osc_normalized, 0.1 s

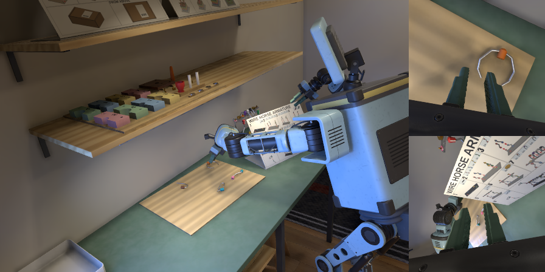R 528 -107 333, 48 58 -66, -30 -60 -75, 21. L 698 357 74, 43 25 -87, 52 -85 1, 24. Base. Camera -700 1086 916, 82 -41 -40, -49 -86 -12

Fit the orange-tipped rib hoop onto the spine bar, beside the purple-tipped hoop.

[0.000, 0.000, 0.000, 0.000, 0.000, 0.000, 0.62, 0.015, 0.003, -0.027, 0.000, 0.000, 0.000, 0.56, 0.000, 0.000, 0.000]
